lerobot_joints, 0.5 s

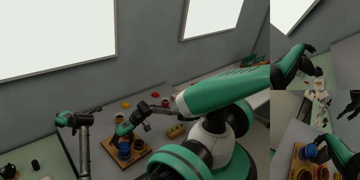R joints 53 19 -58 117 47 -84 17, 382 86 110, 0 0 -100, 52 85 0, 47, tips 16 16 124, 24 78 125, 6 77 124, -10 43 56, -22 42 51. L joints 42 41 -19 113 26 -80 32, 588 262 213, 34 3 -94, -94 -7 -34, 80, tips 15 1 124, 24 -94 125, 7 -94 125, -10 -40 66, -22 -39 59. Torso joints 294. Base. Camera -85 537 852, 56 -63 -54, -73 -68 3
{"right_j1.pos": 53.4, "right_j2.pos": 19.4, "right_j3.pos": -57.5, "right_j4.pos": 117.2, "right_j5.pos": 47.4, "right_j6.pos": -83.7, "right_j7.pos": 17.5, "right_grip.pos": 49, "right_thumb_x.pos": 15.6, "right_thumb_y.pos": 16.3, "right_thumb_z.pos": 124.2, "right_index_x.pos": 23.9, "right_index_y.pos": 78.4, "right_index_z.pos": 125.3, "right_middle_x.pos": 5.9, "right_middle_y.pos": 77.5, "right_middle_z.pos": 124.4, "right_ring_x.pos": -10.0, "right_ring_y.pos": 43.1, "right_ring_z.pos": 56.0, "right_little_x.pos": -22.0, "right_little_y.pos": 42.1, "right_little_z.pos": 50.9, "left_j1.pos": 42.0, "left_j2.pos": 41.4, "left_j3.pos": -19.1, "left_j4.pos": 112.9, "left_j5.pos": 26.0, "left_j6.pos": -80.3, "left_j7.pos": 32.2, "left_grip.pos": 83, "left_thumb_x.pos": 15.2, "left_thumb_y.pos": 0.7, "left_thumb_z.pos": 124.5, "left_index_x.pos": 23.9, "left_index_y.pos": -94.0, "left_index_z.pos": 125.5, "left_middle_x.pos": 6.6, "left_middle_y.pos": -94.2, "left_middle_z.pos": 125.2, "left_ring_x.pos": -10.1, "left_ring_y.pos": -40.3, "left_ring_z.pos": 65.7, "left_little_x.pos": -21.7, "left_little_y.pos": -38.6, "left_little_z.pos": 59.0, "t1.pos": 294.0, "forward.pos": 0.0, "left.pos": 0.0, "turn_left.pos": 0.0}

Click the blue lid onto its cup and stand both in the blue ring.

{"right_j1.pos": 55.2, "right_j2.pos": 18.3, "right_j3.pos": -56.4, "right_j4.pos": 117.3, "right_j5.pos": 48.9, "right_j6.pos": -85.8, "right_j7.pos": 18.1, "right_grip.pos": 33, "right_thumb_x.pos": 16.9, "right_thumb_y.pos": 28.4, "right_thumb_z.pos": 122.7, "right_index_x.pos": 22.6, "right_index_y.pos": 71.1, "right_index_z.pos": 124.7, "right_middle_x.pos": 5.9, "right_middle_y.pos": 71.8, "right_middle_z.pos": 123.4, "right_ring_x.pos": -10.3, "right_ring_y.pos": 42.6, "right_ring_z.pos": 55.8, "right_little_x.pos": -21.2, "right_little_y.pos": 41.3, "right_little_z.pos": 51.6, "left_j1.pos": 41.9, "left_j2.pos": 41.4, "left_j3.pos": -19.1, "left_j4.pos": 112.9, "left_j5.pos": 26.0, "left_j6.pos": -80.3, "left_j7.pos": 32.2, "left_grip.pos": 83, "left_thumb_x.pos": 15.3, "left_thumb_y.pos": 0.6, "left_thumb_z.pos": 124.5, "left_index_x.pos": 23.9, "left_index_y.pos": -94.0, "left_index_z.pos": 125.4, "left_middle_x.pos": 6.6, "left_middle_y.pos": -94.4, "left_middle_z.pos": 125.2, "left_ring_x.pos": -10.2, "left_ring_y.pos": -40.4, "left_ring_z.pos": 65.3, "left_little_x.pos": -21.2, "left_little_y.pos": -38.5, "left_little_z.pos": 58.9, "t1.pos": 294.0, "forward.pos": 0.0, "left.pos": 0.0, "turn_left.pos": 0.0}
